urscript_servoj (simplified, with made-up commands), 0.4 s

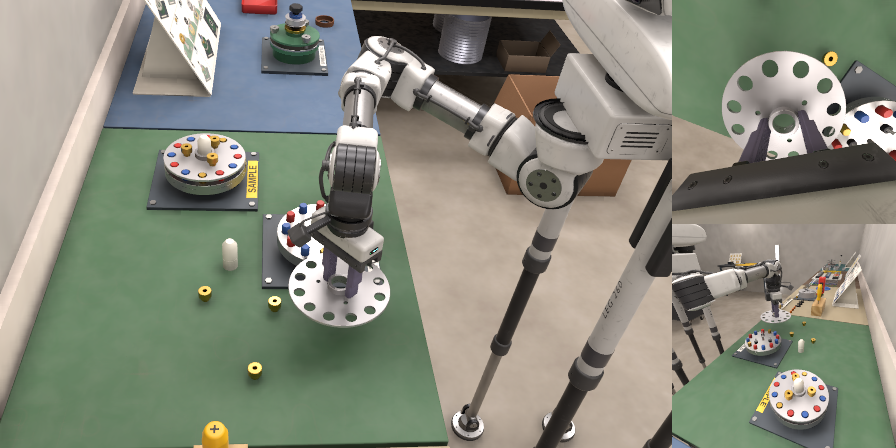R joints 39 103 -80 120 106 -92 41, 618 156 965, 0 1 -100, 65 -76 0, 40. Torso joints 599. Base. Camera 743 895 1729, -11 -75 -65, -99 7 8
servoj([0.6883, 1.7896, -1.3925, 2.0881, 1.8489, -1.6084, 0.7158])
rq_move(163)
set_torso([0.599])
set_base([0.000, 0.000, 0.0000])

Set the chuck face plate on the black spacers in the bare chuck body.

servoj([0.9551, 1.7273, -1.3223, 2.1393, 1.8378, -1.6938, 0.3181])
rq_move(254)
set_base([0.000, 0.000, -0.0001])
